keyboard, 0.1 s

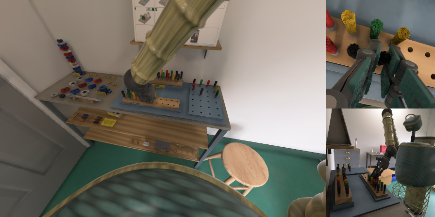R -72 412 467, 11 84 54, 98 0 -20, 13. Base. Camera 486, 0 73 68, 100 0 0

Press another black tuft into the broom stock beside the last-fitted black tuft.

> f3 x13
